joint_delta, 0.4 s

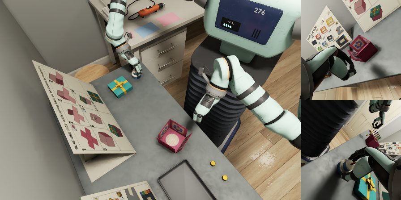R joints -8 92 -24 113 138 -48 -76, 279 -365 34, 1 4 -100, 18 98 4, 45, tips 13 10 104, 18 68 105, 4 68 106. L joints 52 27 -63 129 78 -147 146, 366 30 112, 0 0 -100, -100 -4 0, 0, tips 14 -34 91, 16 -43 92, 6 -37 58. Torso joints 267. Base. Camera 710 125 731, -40 -38 -83, -62 78 -6

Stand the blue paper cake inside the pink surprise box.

R501501500501500500501480t500511500i500489500m500490500 Lt500497499i501503498m500500499 B500500500
